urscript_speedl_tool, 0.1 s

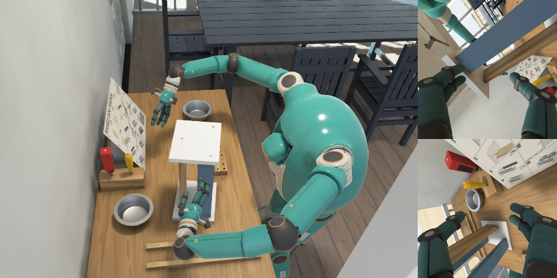R -190 1024 1190, -35 75 -57, 23 65 72, 80, tips 0 -49 146, 12 48 146, -12 48 146. L -16 984 795, 9 1 100, -63 78 5, 80, tips 0 49 146, 12 -48 147, -12 -48 147. Base. Camera 1283, 2 68 73, 100 -4 0

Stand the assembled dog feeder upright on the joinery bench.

speedl(in_tool([-0.130, 0.055, 0.002, 0.21, -0.56, 0.95]), a=5) # right
rq_move(93) # right
set_thumb([0.000, 0.000, 0.000]) # right
set_index([0.000, 0.000, 0.000]) # right
set_middle([0.000, 0.000, 0.000]) # right
speedl(in_tool([0.074, 0.026, -0.003, 0.00, -0.01, 0.77]), a=5) # left
rq_move(93) # left
set_thumb([0.000, 0.000, 0.000]) # left
set_index([0.000, 0.000, 0.000]) # left
set_middle([0.000, 0.000, 0.000]) # left
set_base([0.000, 0.000, 0.00])
